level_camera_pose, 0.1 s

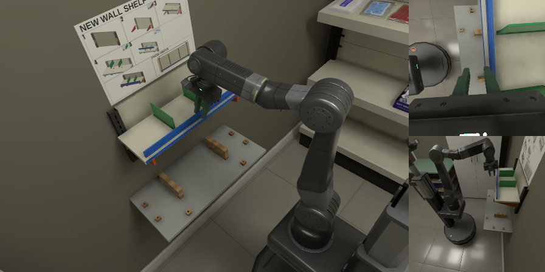R -98 669 763, -28 96 -7, -68 -15 71, 26. Base. Camera 1858, -9 72 69, 99 13 0
R476667441472596493432485571026 B500500500

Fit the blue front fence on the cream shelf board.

R483665433464593502433473570057
